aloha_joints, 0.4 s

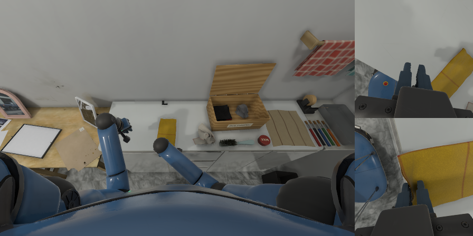R joints -50 4 94 -11 -89 -40, 378 75 12, 24 0 -97, 97 -1 24, 14. L joints 15 -2 122 9 -103 17, 455 284 134, 31 -7 -95, 45 -87 21, 13. Torso joints 717. Base. Head 0 58. Camera 99 0 832, 53 0 -85, 0 -100 0
[0.268, -0.039, 2.129, 0.156, -1.799, 0.293, 0.14, -0.872, 0.067, 1.632, -0.186, -1.546, -0.701, 0.15, 0.717, 0.000, 0.000, 0.000, 0.002, 1.011]

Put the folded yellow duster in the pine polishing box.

[0.268, -0.037, 2.126, 0.156, -1.799, 0.293, 0.14, -0.868, 0.069, 1.623, -0.181, -1.543, -0.704, 0.06, 0.717, 0.000, 0.000, 0.000, 0.002, 1.011]
